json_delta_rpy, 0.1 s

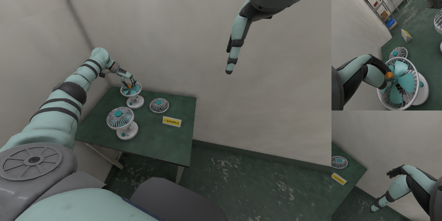R 404 -2 467, 0 0 -100, 100 0 0, 81, tips 13 -10 103, 18 89 104, 3 90 105. L 556 468 150, -1 0 -100, -42 91 0, 16, tips 14 -25 104, 17 -54 105, 4 -55 104. Base. Camera 117 33 594, 58 26 -77, 37 -93 -3

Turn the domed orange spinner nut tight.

{"left": {"position": {"x": 0.8, "y": -0.2, "z": 0.3}, "rotation": {"roll": 0.0, "pitch": 0.0, "yaw": 1.0}, "grip": 0.02, "thumb": {"thumb_x": 0.0, "thumb_y": 9.0, "thumb_z": 3.0}, "index": {"index_x": 0.0, "index_y": -5.0, "index_z": 2.0}, "middle": {"middle_x": -0.4, "middle_y": -3.6, "middle_z": 1.6}}}
